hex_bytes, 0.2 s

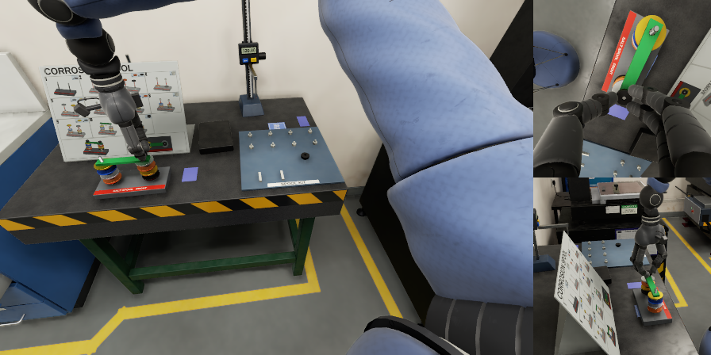R -347 401 525, 0 100 0, -45 0 89, 15, tips 0 -18 176, 15 19 178, -15 19 177. Base. Camera 531, 0 69 72, 100 0 0

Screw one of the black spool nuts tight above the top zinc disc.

7FE8048038078037C9EAD8007A281E80084F818800840813800800800
